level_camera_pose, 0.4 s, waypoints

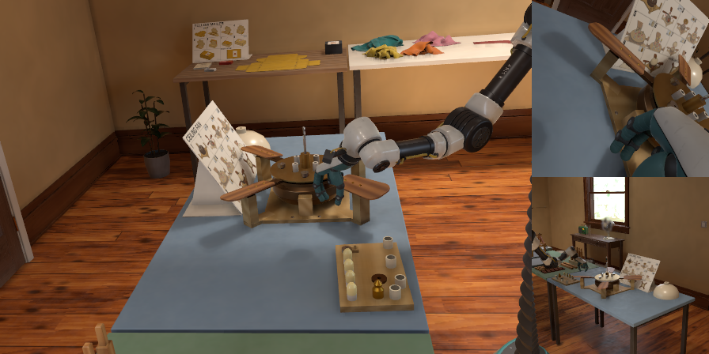R 115 633 1355, 1 100 2, -65 -1 76, 33, tips 15 23 124, 24 71 125, 7 71 126, -10 40 66, -22 39 60. Base. Camera 1524, -4 38 92, 100 9 0
R529658589501600502435499576033t500500500i500500500m500500500r500500500l500500500 B500500500

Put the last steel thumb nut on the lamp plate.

R536669565500600500438500579033r500500499
